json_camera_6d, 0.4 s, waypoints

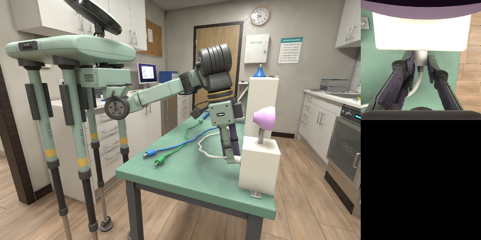R 135 92 453, 22 96 18, -36 25 -90, 20. Base. Camera 1154, 0 -97 -26
{"arm": {"position": [0.135, 0.092, 0.453], "rotation": [0.909, -0.132, -0.395, -0.356, 0.246, -0.902], "gripper": 0.020}, "base": [0.000, 0.000, 0.000]}

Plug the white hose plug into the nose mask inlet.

{"arm": {"position": [0.132, 0.093, 0.455], "rotation": [0.906, -0.160, -0.392, -0.349, 0.240, -0.906], "gripper": 0.000}, "base": [0.001, 0.000, 0.000]}
